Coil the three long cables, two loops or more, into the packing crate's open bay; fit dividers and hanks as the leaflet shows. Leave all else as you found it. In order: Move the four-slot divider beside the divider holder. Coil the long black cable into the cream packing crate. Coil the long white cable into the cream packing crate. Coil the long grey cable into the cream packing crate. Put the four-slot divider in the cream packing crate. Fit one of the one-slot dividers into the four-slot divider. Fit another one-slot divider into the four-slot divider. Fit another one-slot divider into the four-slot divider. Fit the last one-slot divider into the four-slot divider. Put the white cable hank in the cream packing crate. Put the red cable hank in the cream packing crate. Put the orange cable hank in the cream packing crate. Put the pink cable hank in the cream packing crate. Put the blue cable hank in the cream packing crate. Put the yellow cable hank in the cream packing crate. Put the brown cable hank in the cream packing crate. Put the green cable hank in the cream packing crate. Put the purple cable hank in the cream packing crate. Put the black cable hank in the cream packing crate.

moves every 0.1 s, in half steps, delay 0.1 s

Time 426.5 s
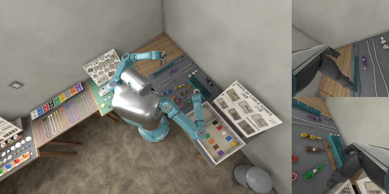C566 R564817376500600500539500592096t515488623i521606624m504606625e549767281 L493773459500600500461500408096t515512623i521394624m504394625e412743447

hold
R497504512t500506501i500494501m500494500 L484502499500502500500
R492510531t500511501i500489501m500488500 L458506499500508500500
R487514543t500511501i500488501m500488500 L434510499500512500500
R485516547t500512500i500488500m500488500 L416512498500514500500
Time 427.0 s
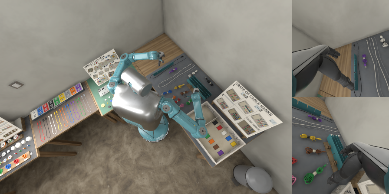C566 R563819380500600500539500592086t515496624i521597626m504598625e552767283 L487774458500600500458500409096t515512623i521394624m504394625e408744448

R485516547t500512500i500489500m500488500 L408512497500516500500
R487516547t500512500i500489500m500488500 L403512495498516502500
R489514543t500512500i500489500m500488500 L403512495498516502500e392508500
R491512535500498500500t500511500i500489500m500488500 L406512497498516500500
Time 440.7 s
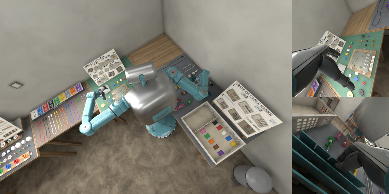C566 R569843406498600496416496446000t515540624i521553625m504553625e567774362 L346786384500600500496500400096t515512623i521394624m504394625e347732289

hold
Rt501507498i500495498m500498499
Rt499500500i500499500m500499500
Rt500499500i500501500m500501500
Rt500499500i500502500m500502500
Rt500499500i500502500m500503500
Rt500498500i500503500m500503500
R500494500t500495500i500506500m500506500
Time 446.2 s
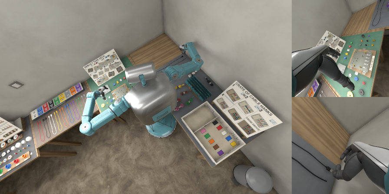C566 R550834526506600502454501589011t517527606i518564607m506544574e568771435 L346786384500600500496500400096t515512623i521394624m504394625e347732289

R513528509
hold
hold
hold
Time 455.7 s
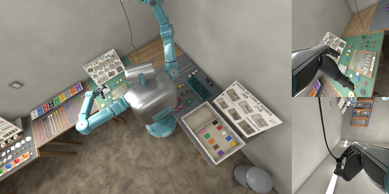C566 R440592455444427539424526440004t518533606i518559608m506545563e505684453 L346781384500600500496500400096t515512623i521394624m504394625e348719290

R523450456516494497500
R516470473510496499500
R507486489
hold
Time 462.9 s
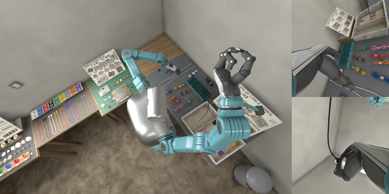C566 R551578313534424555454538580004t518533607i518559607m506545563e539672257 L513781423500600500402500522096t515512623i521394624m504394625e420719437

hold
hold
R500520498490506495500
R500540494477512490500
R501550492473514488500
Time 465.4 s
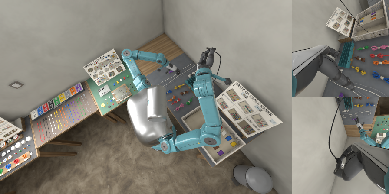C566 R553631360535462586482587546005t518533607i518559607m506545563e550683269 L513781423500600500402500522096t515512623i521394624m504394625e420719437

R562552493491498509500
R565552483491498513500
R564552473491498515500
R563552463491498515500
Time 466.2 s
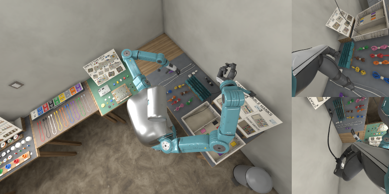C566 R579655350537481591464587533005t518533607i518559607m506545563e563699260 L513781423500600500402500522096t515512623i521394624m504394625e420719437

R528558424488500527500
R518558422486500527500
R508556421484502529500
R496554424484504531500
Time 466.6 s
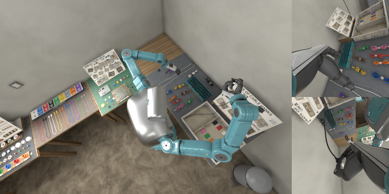C566 R586668334539496592448582525005t518533607i518559607m506545563e566706249 L513781423500600500402500522096t515512623i521394624m504394625e420719437

R485554427484506531500
R473554436484508533500e492520444
R464550443483510535500
R456548453481512536500
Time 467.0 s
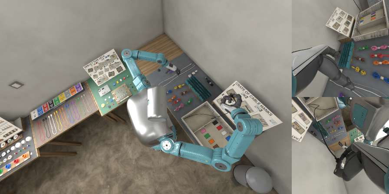C566 R583681318542516589431570520005t518533607i518559607m506545563e565712237 L513781423500600500402500522096t515512623i521394624m504394625e420719437

R451546463481516538500
R446544474481518538500
R440544480483520539500
R435544491483524539500
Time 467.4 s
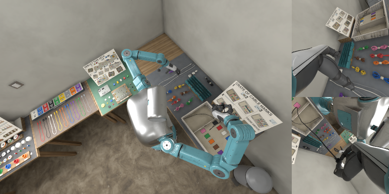C566 R575690310544536582419555520005t518533607i518559607m506545563e563714230 L513781423500600500402500522096t515512623i521394624m504394625e420719437

R432544501481528540500e489494481
R429544513481530540500t499504498i501495498
R428544525483530539500
R429546541485532537500
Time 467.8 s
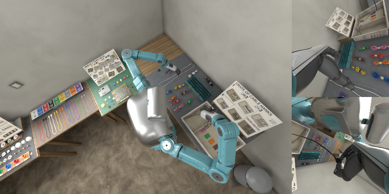C566 R559702308545562564411531533005t518533607i518559608m506545563e561714225 L513781423500600500402500522096t515512623i521394624m504394625e420719438

R434546555487534537500
R441548569489536537500
R451544574492536533500e509476543
R470528550495522520500e504482528
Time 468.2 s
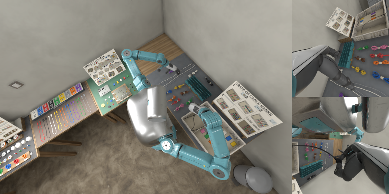C566 R544713319540579546416512553004t517533606i518559608m506545563e562711231 L513781423500600500402500522096t515512623i521394624m504394625e420719438

R489510521
hold
R502498500502500500500
hold
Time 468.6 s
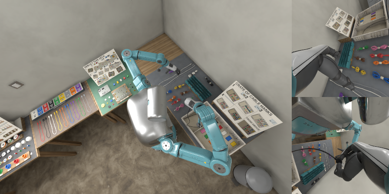C566 R540717325537584540421506561004t517533606i518559608m506545563e563708235 L513781423500600500402500522096t515512623i521394624m504394625e420720437

hold
R499502508500502502500
R493520545499516512500
R490538585498532522500
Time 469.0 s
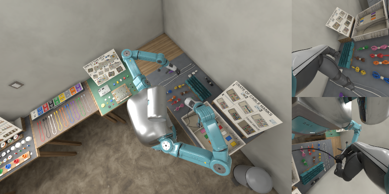C566 R540717325537584540421505561004t517533606i518559608m506545563e563708235 L513781423500600500402500522096t515512623i521394624m504394625e420720437

R502548608498538526500
R520548613502540526500e509488574
R540546607506540522500
R555544600509542517500
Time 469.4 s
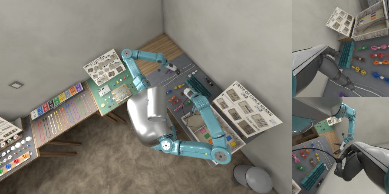C566 R541726346530590530440494579004t517533606i518559608m506545563e565706250 L513781423500600500402500522096t515512623i521394624m504394625e420719437

R571544593511542515500
R585544586513540511500
R598542573515540507500t501504498i501494497e507520536
R607540560516540503500e506522528
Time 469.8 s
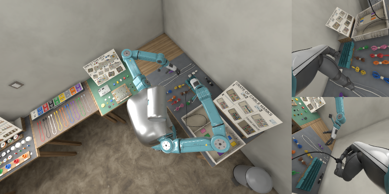C566 R552734363528592527463484592004t517533606i518559608m506545563e567708262 L513781423500600500402500522096t515512623i521394624m504394625e420719437

R616536544516540501500e506522524
R622538529514540499500
R627538511512540495500
R630538494510540495500
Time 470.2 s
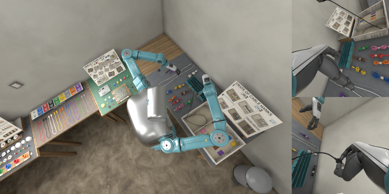C566 R578743376534590527495473596004t517533607i518559608m506545563e568713268 L513781423500600500402500522096t515512623i521394624m504394625e420719437

R631536478508540495500
R628538465506538496500e508524493
R624540447502536496500
R619540431500536498500
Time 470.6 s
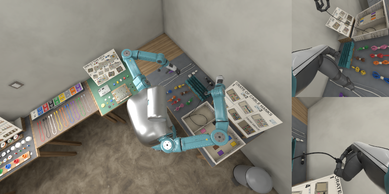C566 R602750373542588522518468593004t517533607i518559608m506545563e570720268 L513781423500600500402500522096t515512623i521394624m504394625e420719437

R608542414498536502500
R597542401498534504500
R582544386497532508500e502514446
R567546375495530512500e500508440
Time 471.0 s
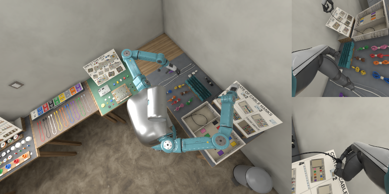C566 R626759357545588510541469586004t517533607i518559608m506545563e571725261 L513781423500600500402500522096t515512623i521394624m504394625e420719437

R550546368495530516500e497512434
R532550365493530521500e493514430
R512550363494528525500e489508427
R494552364494528529500
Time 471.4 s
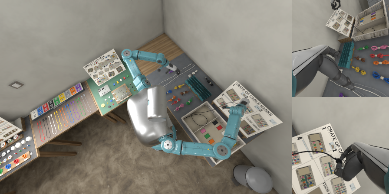C566 R640771326535593497564478573004t518533607i518559608m506545563e571728247 L513781423500600500402500522096t515512623i521394624m504394625e420719437

R478552369496528530500
R465554374496528532500
R453554381495528536500
R442554388495530540500e472506440
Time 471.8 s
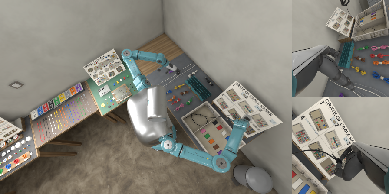C566 R635782298513599489581496559004t518533607i518559608m506545563e566730230 L513781423500600500402500522096t515512623i521394624m504394625e420719437

R430554399495530542500e474504450
R421554408493532545500e473506454
R412554416493532547500e473510458
R406554425494534549500e475512464
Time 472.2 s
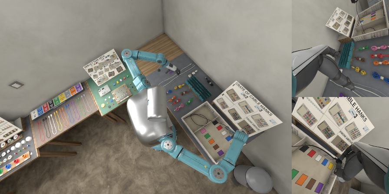C566 R620794275480597486589524539004t518533607i518559608m506545563e560732218 L513781423500600500402500522096t515512623i521394624m504394625e420719437

R397554437492534551500e478514470
R390550450490536553500e482514477
R385546468488536553500
R383542485486536553500
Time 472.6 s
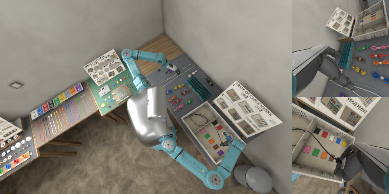C566 R597804261444583490581556515004t518533607i518559608m506545563e555735211 L513781423500600500402500522096t515512623i521394624m504394625e420719437

R386536502484536551500
R387534514482538551500
R392530528480538550500
R399524540479536548500e520518527
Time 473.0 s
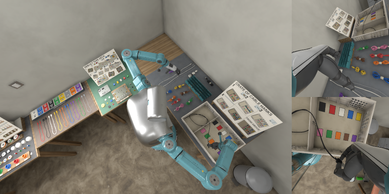C566 R571812261417556502555583487004t518533607i518559608m506545563e554739210 L513781423500600500402500522096t515512623i521394624m504394625e420719437

R407520551477536548500
R416516558475536546500
R425514566475534542500
R433510573475532538500
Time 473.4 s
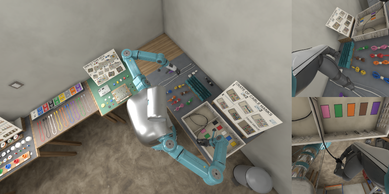C566 R550815271405526519517591462004t518533607i518559608m506545563e558744216 L513781423500600500402500522096t515512623i521394624m504394625e420719438

R444508580475532536500
R458504585474532532500e524530558
R475502590474532530500e525526564
R491502593474530528500
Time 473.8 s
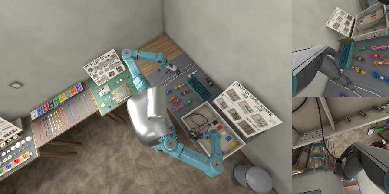C566 R539816286407508536487584447004t518533606i518559608m506545563e563751227 L513781423500600500402500522096t515512623i521394624m504394625e420719438

R505502594476530524500
R517502591475530520500
R526504586475528518500
R536504580477528516500e500532556
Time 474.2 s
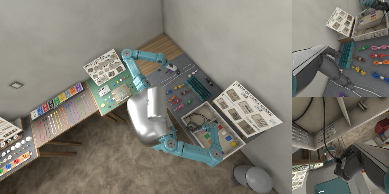C566 R538816307416500555459567438004t518533606i518559608m506545563e567757242 L513781423500600500402500522096t515512623i521394624m504394625e420719437

R541504573477528514500e493538545
R543506565477528512500e489538539
R544510557477528508500e491530539
R542512553476526506500e491524537
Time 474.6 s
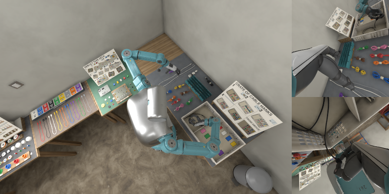C566 R546817324429502570440550438004t518533606i518559608m506545563e566765253 L513781423500600500402500522096t515512623i521394624m504394625e420719437

R540516549476526504500e493520535
R535520546476526502500
R535522540478526500500
R535526536478526498500
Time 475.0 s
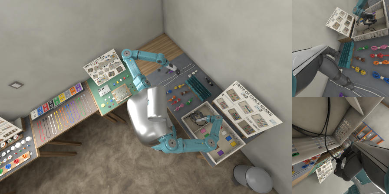C566 R556821337445515582425535444004t518533607i518559608m506545563e564769261 L513781423500600500402500522096t515512623i521394624m504394625e420719437

R534530532475524494500
R536532527475524492500
R536536521475522492500
R533540516475522490500
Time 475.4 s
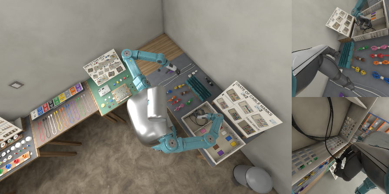C566 R563827343459529586418529451004t518533607i518559608m506545563e564769267 L513781423500600500402500522096t515512623i521394624m504394625e420719437

R531542512473522486500
R529542510473520484500
R528546504473518482500
R526548502474516480500
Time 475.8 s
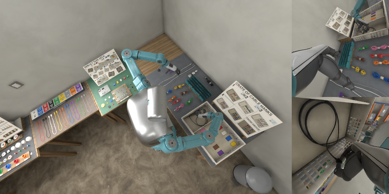C566 R572837347478550584413528460004t518533607i518559608m506545563e563768272 L513781423500600500402500522096t515512623i521394624m504394625e420719437

R524550498474516478500
R522548494474514478500
R514530497483508485500
R506512500
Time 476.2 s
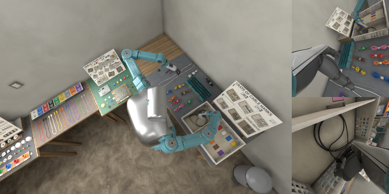C566 R577848346496567574413534464004t518533607i518559608m506545563e563768275 L513781423500600500402500522096t515512623i521394624m504394625e420719437

hold
hold
Rt500503499i501496498
Rt500501499i500498499
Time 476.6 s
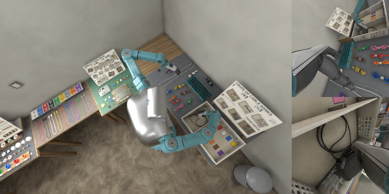C566 R578850346499569572414536464004t518533607i518559608m506545563e562768276 L513781423500600500402500522096t515512623i521394624m504394625e420719437

R500500502t500499500i500501500
Rt500498500
Rt500497501i500502500
Rt500497501i500502500
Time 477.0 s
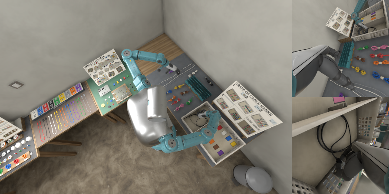C566 R578850346499569572414536464007t518531607i518560608m506545563e562768276 L513781423500600500402500522096t515512623i521394624m504394625e420719437

Rt500496500i500504500
Rt500498499i500504499m500499504
Rm500498507
Ri499502500m500498507
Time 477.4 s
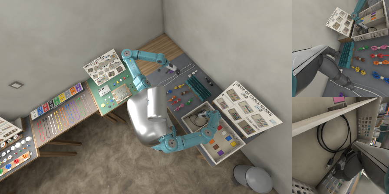C566 R578850346499569572414536464012t518528607i518565608m506545565e562768276 L513781423500600500402500522096t515512623i521394624m504394625e420719437

Rm500500507
Rm500500505
hold
hold
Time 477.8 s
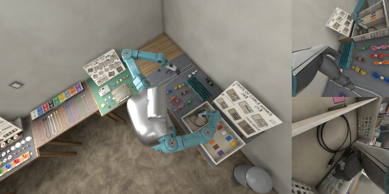C566 R578850346499569572414536464012t518528606i517566608m506543573e562768276 L513781423500600500402500522096t515512623i521394624m504394625e420719437

R500498500
R500492500e506486502
R502482500e512474499
R500462500e524450494
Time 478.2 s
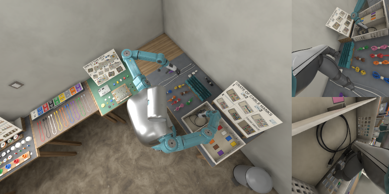C566 R578849346499569572414536464012t518528606i517566608m506543574e563767276 L513781423500600500402500522096t515512623i521394624m504394625e420719437

R500442500e529428490
R500420498e531404492
R498404496500498500500e527396492
R495402490500488500500e519414487
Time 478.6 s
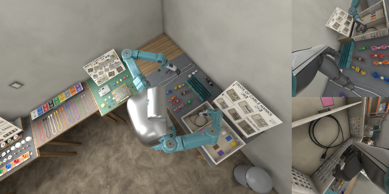C566 R578835346499569572414536464012t518528606i517566608m506543574e568752274 L513781423500600500402500522096t515512623i521394624m504394625e420719437

R491410487500474502500e509442485
R489428485500464502500e503470492
R491446485500462500500e502490496
R495472490500474500500e500502500
